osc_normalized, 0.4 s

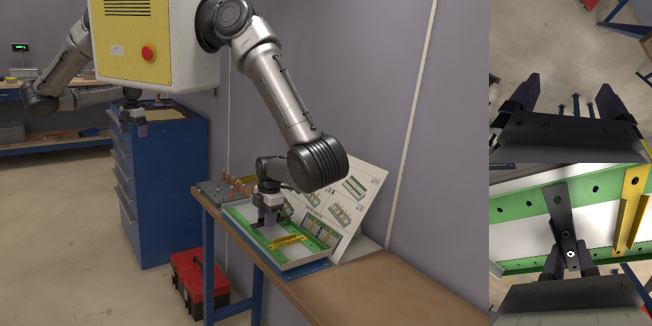R 162 -276 69, 0 0 -100, -50 -87 0, 25. L 265 410 210, 0 0 -100, 0 -100 0, 94. Base. Camera -724 -710 625, 81 48 -35, 52 -85 3

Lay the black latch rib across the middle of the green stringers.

[-0.003, 0.005, -0.087, -0.006, -0.003, -0.007, 0.68, 0.000, 0.000, 0.000, 0.000, 0.000, 0.000, -1.00, 0.000, 0.000, 0.000]
